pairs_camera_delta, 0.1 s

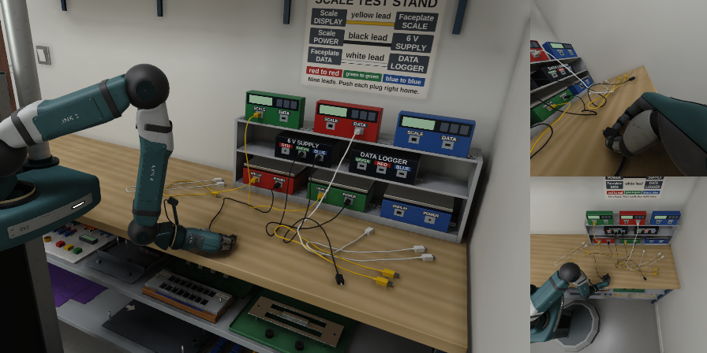R -103 176 1086, 51 13 85, 81 25 -52, 5, tips 16 32 124, 16 60 125, 6 43 69. Base. Camera 584, 5 -93 -37

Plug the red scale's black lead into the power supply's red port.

position x=+0 y=-2 z=-1 grip=-5 thumb thumb_x=+0 thumb_y=+6 thumb_z=-2 index index_x=+1 index_y=-6 index_z=-2 middle middle_x=+0 middle_y=+0 middle_z=-2 | base forward=+0 left=+0 turn_left=+0.0
